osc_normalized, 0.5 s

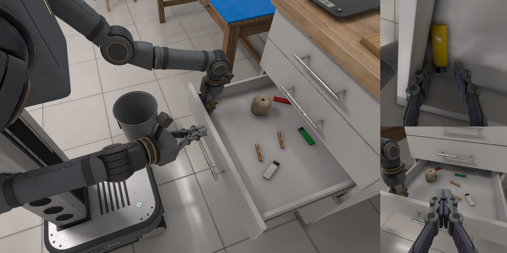R 382 -157 726, 91 26 -31, 28 -96 0, 0. L 526 106 486, -8 6 -100, 29 -95 -8, 36. Camera 240 -480 1235, 20 55 -81, 94 -34 0

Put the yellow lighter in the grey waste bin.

[0.000, 0.000, 0.000, 0.000, 0.000, 0.000, 1.00, -0.006, 0.002, -0.051, 0.000, 0.000, 0.000, 0.32]
